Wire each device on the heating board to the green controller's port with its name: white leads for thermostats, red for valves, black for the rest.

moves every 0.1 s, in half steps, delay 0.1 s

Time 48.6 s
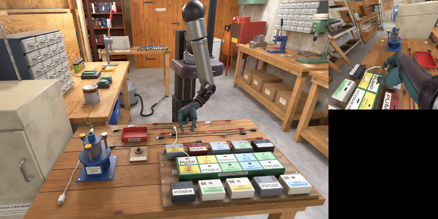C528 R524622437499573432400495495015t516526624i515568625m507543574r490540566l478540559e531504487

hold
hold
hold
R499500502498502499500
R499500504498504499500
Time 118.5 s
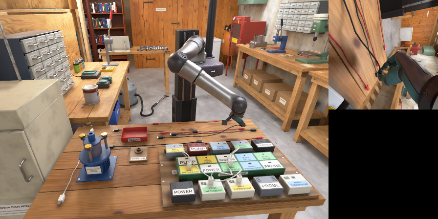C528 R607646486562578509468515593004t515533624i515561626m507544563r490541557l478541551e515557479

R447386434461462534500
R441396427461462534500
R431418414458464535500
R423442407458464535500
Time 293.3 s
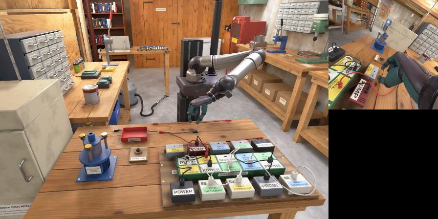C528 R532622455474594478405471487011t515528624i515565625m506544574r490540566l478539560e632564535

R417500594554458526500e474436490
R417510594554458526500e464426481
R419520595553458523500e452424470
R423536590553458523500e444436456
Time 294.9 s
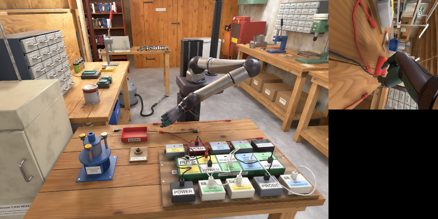C528 R496655499429564529463500407011t515528624i515565625m506544574r490540566l478539560e615574507

hold
hold
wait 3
R496518499501498498500
R494538498
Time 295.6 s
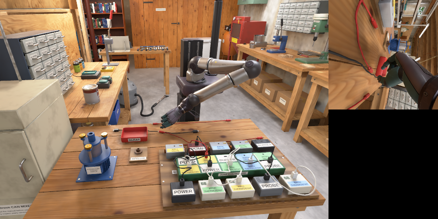C528 R496657499429564529462500407011t515528624i515565625m506544574r490540566l478539560e615575507

R494552498
R496550499
R497540501
R499528502
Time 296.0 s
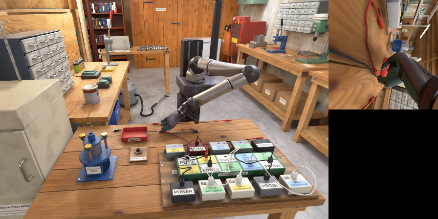C528 R495664498429564528463500407011t515528624i515565625m506544574r490540566l478539560e614582505

hold
hold
hold
hold
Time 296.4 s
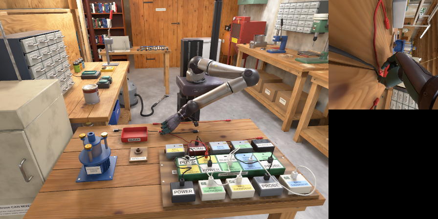C528 R495667498429564528463500407011t515528624i515565625m506544574r490540566l478539560e615586506

hold
Rt500504500i500496500
hold
Ri500496500
Rt500503500i501496500
Rt500503500i501496500
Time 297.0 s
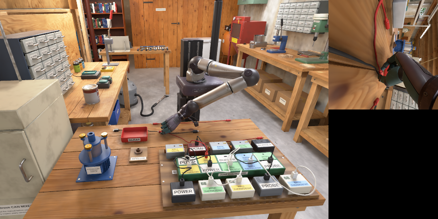C528 R495667498429564528463500407006t515532624i515561625m506544574r490540566l478539560e615585506

Ri501496500
Rt500499500i499500500
Rt500505499i500494498m500500499r500500499l501500499
Rt501511497i502488496m500500497r500500497l501500497
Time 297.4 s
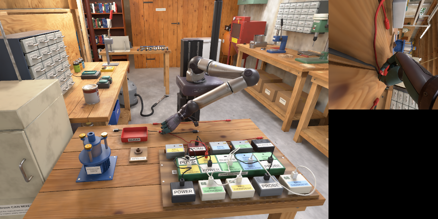C528 R496667498429564528463500407004t515532624i516559626m506544574r490540566l478539560e615585506

Rt501515496i502485495
Ri502486495m500500497r500500497
Rm500500497r500500497l501500498
Rm500500497l501501498
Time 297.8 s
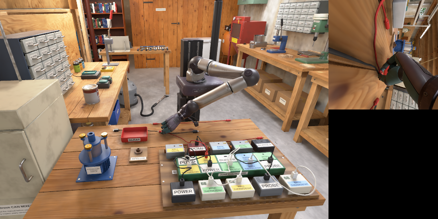C528 R496667498429564528463500407002t515534624i516557625m506544571r490540563l479539557e615585506

R497498501i502486495m500500497r500500497l501501498
R497494501t501514495m500500497r500500497l500500498
R497480501498500499500
R499464497495500496500m500500497r500501497l500500498
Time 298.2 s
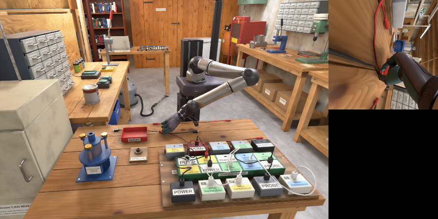C528 R496667498429564528463500407001t515534624i516557625m507544567r490540559l479540554e615585506

R499448491486508486500
R500438483477514476500
R502434473467522465500m500500497r500501499l500501499e401314467
R503432467462524459500e369288484
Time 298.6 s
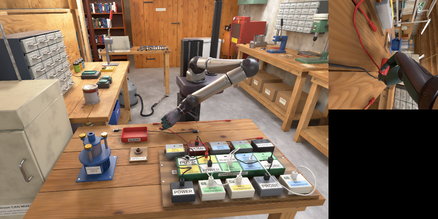C528 R496658496436573525459496409001t515534624i516557625m507544565r490541557l479540552e610571502

R505432461459526458500e347284510
R504434457457526457500m500501499r499501499l500501499e343302536
R507440451455528456500e350332557
R508446447456528454500e361362567
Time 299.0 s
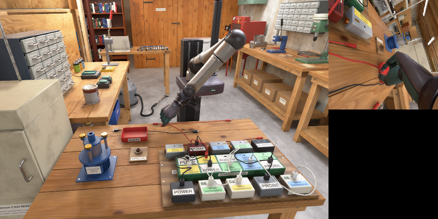C528 R498648489460591513443487419002t515534624i516557625m507545562r490542556l478541551e586536502

R512454442458528455500e372394567
R514462439458526455500e380420562
R514472437457526457500e387444552
R515480435457526457500e387462541
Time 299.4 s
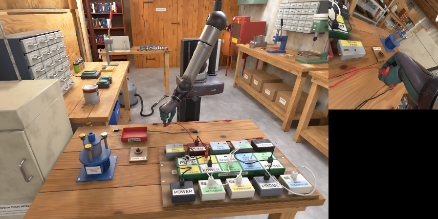C528 R501641478486599493427485434002t515534624i516557625m507545562r490542556l478542551e564516513

R516486433457528457500e388478533
R516490433458528455500e385490525
R518496434456528454500e382504520
R518498434457526457500e380516515
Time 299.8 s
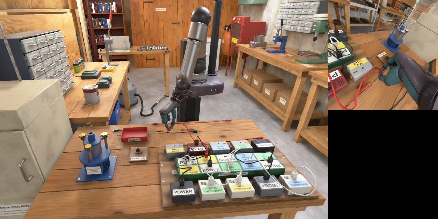C528 R505639465508595469414491450002t515534624i516557625m507545562r490542556l478542551e545511519

R518502438460524460500e384526510
R515508446465522464500e393536505
R513520458473516472500e408544493
R510530470480510479500e422550484
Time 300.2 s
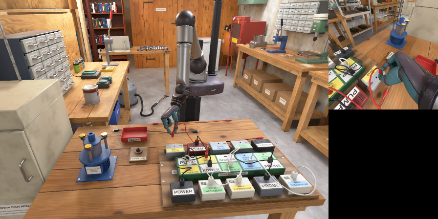C528 R508639454522582447407501464002t515534624i516557625m507545562r490542556l478542551e526514521

R507534481489506489500e438546482
R505532493e452540485
R502522501
hold
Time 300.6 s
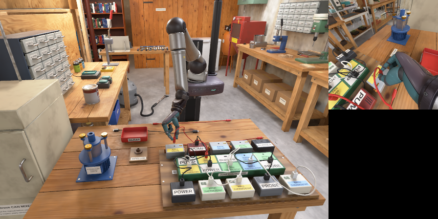C528 R510645450525576440406505467002t515534624i516557625m507545562r490542556l478542551e514522519

R501502503
hold
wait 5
R503498503
hold
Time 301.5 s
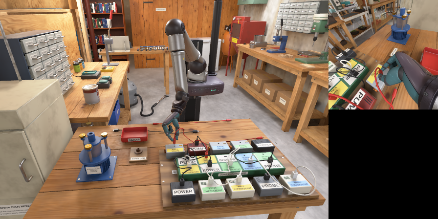C528 R510646450525577441406505467002t515534624i516557625m507545562r490542556l478542551e513524518

hold
hold
hold
R499504504499500497500e480508507
R499508504500500496500e467514513
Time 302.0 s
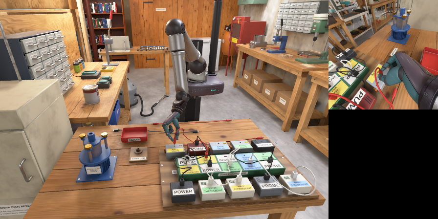C528 R510646450525577441406505467002t515534624i516557625m507545562r490542556l478542551e513524518

R499512504e463518511
R499512502e472516506
R499514502e474518500
R499514502e477520499
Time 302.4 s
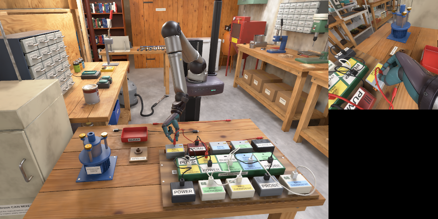C528 R510648450526576441406507467002t515534624i516557625m507545562r490542556l478542551e508526519

R499512502
hold
hold
hold
